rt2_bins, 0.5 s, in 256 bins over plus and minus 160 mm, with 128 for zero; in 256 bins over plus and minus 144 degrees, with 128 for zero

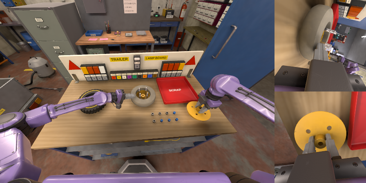R 417 -386 84, 0 0 -100, 99 10 0, 30. L 538 27 67, 37 -85 -37, 14 -34 93, 0. Base. Head -1 48. Camera 128 -2 569, 67 -1 -74, -1 -100 0

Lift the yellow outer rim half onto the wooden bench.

0 128 128 104 128 128 128 254 128 128 128 128 128 128 255 128 128 128 128 128
